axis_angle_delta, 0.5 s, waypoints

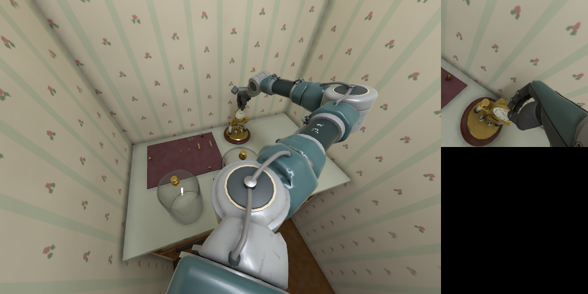R 171 -776 232, 1 -6 -100, 58 -81 5, 1, tips 15 38 124, 23 54 125, 6 53 125, -10 42 56, -22 42 51. Base. Head -73 49. Camera 73 -82 698, 20 -63 -75, -95 -30 0

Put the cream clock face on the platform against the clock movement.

position: 0.0 -0.1 -1.1; rotation: -0.82 0.34 0.46 0.1; gripper: 0.0; thumb: 0.2 1.9 -0.7; index: -0.2 -0.8 -0.3; middle: 0.0 -0.9 -0.5; ring: 0.0 0.0 0.0; little: 0.1 -0.1 0.1
